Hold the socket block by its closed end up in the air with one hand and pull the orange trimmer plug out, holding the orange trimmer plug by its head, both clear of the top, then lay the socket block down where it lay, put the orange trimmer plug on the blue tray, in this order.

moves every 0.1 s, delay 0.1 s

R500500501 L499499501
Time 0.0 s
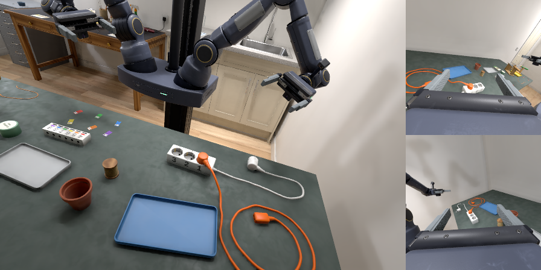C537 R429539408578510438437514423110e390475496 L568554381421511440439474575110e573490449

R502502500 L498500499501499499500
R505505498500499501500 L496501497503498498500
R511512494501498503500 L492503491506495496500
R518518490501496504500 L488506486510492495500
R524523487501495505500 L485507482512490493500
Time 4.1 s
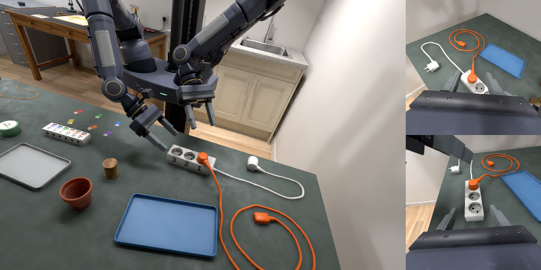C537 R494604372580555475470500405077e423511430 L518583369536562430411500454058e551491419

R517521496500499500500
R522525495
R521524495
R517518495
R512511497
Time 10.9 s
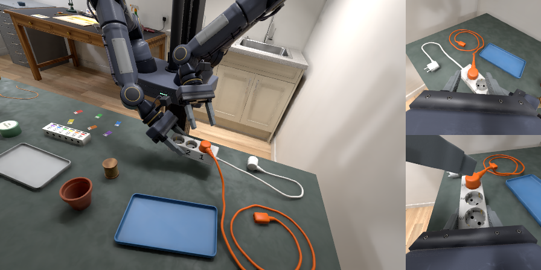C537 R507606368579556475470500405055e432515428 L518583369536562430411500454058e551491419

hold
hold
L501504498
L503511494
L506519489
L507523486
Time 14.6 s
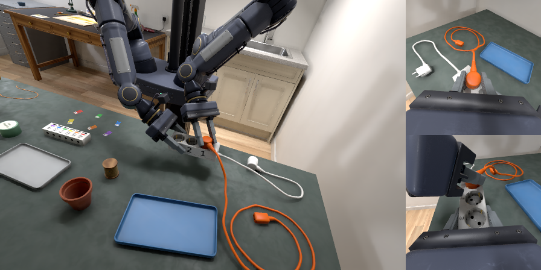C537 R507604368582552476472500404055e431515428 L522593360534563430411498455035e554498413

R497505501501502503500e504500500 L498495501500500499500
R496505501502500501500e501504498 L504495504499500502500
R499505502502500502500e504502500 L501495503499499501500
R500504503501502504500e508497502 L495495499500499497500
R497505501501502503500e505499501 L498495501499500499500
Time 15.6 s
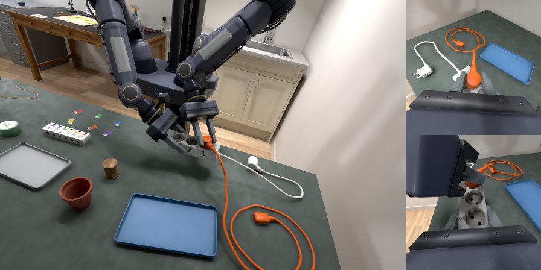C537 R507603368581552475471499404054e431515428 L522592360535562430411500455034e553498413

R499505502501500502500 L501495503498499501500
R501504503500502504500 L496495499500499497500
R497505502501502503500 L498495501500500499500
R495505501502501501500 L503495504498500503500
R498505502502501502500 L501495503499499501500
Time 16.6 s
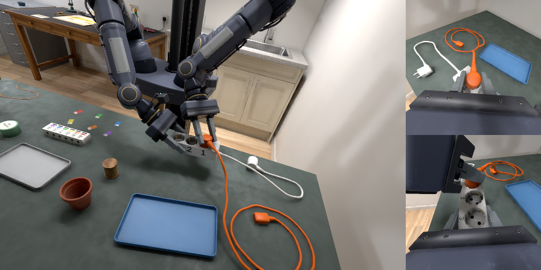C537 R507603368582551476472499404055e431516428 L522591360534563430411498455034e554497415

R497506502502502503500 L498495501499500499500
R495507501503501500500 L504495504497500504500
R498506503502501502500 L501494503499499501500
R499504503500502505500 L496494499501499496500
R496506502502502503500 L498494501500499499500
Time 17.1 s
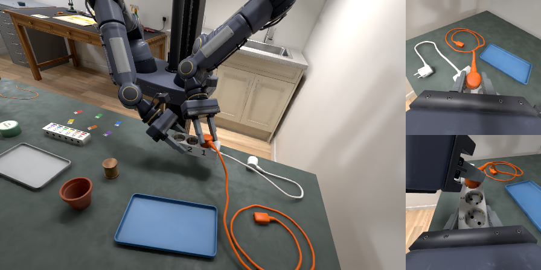C537 R507603368582551475472499404055e431516428 L522590360534563430411498455034e554496415

R495507501503500500490 L504495504497499504500
R498506503502500503490 L501495503498499501500e504500502
R500504503500502506490 L497495500501499496500
R497505502501502503500 L499495501500500499500
R494506501503500499500 L504495504497500503500
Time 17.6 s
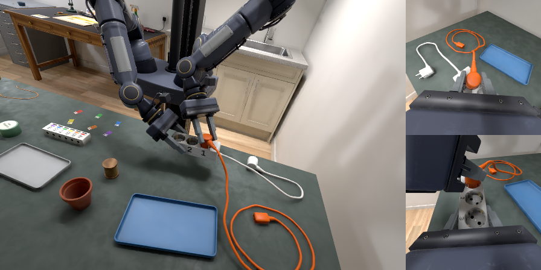C537 R507603367581553473470498405055e431515428 L522589360536563431411501455034e553496415

R498505503502500502500 L501495503499499501500
R500503504500502506500 L497495499501499495500
R496505503501502503500 L499496501500500498500
R494506501503500499500 L505496505497500504500
R497502501 L505497505498499503500
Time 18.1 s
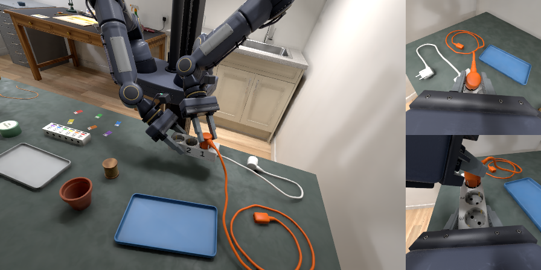C537 R507604368580554474470499405055e431515428 L522588360535562430411501455034e553495416

R500498501500500501500 L499497502500499498500
R499499501499501502500 L497499500
R500498501 L498500501501500499500
hold
hold
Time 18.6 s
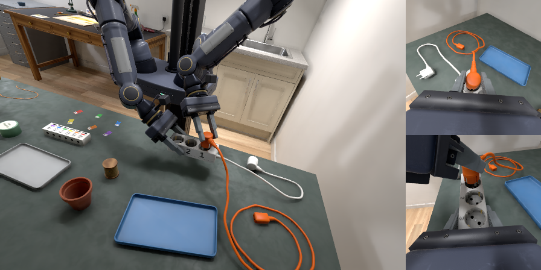C537 R506605368580555475470500405055e432515428 L522587360535562430411499454034e553495417

hold
hold
R500505501 L500490501
R500512501500500500500 L502481497
R499521502501500502500 L503479483500499500500
R498524502502500504500 L502484468500497500500
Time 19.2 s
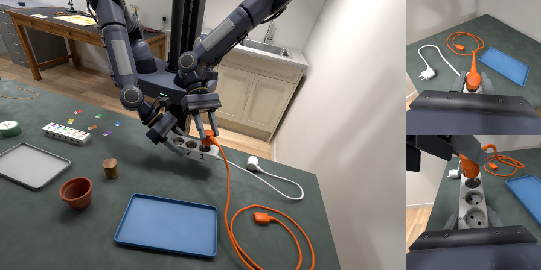C537 R507607368580555475470500404055e432517427 L522585360535562430411499454034e553492420

R499523501502500504500 L495492457501495500500
R499516500501500503500 L486500455501494501500
R499510501 L476508458501492501500e484532459
R499505502 L470513461501491501500
L466515463501491501500
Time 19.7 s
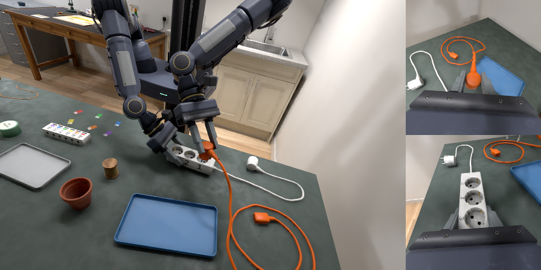C537 R506618368576560477470501404055e436523425 L520581341540564434415499447034e549499410

R500500501500500500525 L466515463501491501500
R500500501 L466515463502491501500
L467517464502491501500
L471522470501492501500
L479527478500494501500
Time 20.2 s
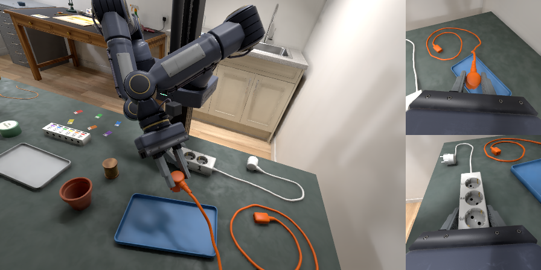C537 R506619368576561477470501404070e436523425 L502591318550568446427500432034e530518392

R500500502 L488524488
L495516496
L499507500
hold
hold
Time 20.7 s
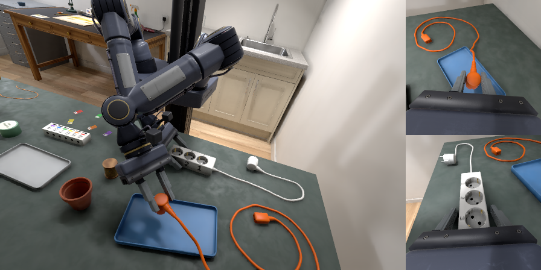C537 R507619368576561477470501404080e436524425 L497601311552569449430500428034e521529387

hold
R494494503 L499503502499500500500
R488487505 L500507502498500501500
R479477507 L500511502498499502500
R473471510e485471511 L500513501498499503500
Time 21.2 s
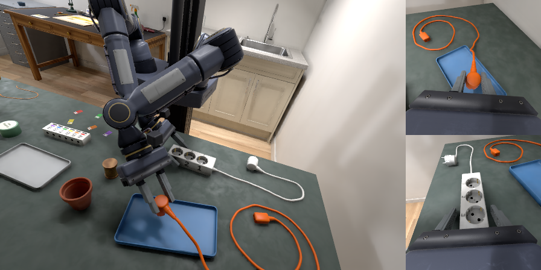C537 R503616369576561477470501404080e434521426 L497603311552568448430498428034e522529387

R468467512e483468514 L499511501498500502500
R467468515e480469516 L500508501
R467475519e479474516 L500505502
R468481520 L500504501
R477489516
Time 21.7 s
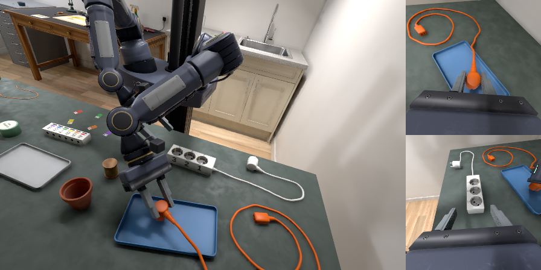C537 R488602375576560477470500405080e424505433 L497608311550568447431495428034e522532386

R487495510
R495498505
hold
hold
L500499502500500500528
L500500502
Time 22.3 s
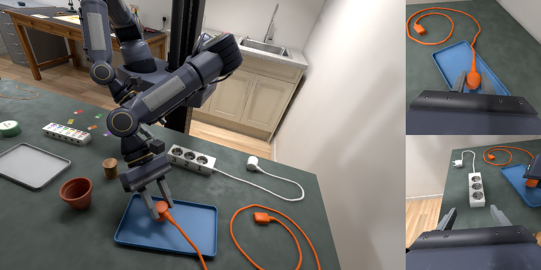C537 R482599379576561477470501404080e419501436 L497609311550568447431495428034e522532386

hold
hold
R499499501
hold
hold
hold
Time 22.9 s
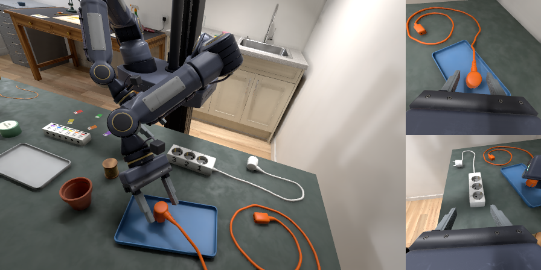C537 R482599379576561477471501404080e419501436 L497609312550568447431495428062e522532386

L496492505
L491483510
L485469517
L483460520e499479506
L482456520
L484458519
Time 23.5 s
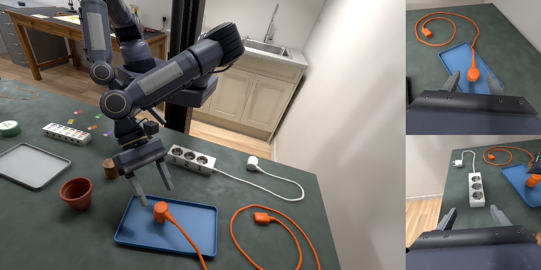C537 R482599379576561477471501404080e419501436 L491599317550568447431495428062e522525388

L489469514
L493481509
L497491504
hold
hold
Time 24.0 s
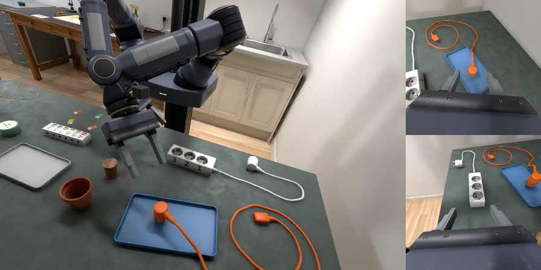C537 R482599379576561477471501404080e419501436 L486585323550568447431495428062e521517391

hold
hold
hold
hold
hold
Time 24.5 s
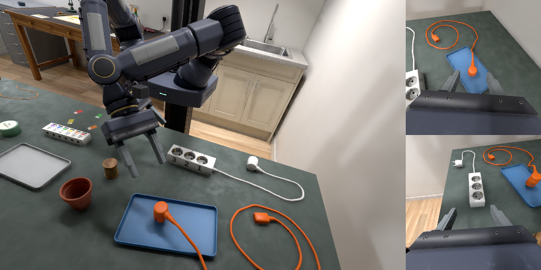C537 R482599379576561477470501404080e419501436 L486585323550568447431495428062e521517391

hold
hold
hold
hold
hold
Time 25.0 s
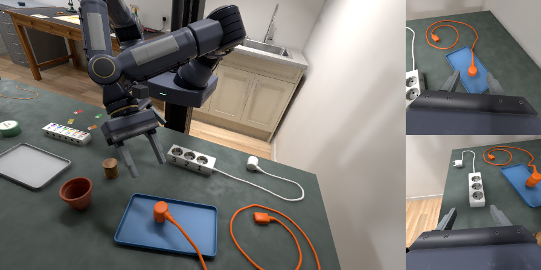C537 R482599379576561477470501404080e419501436 L486585323550568447431495428062e521517391

done
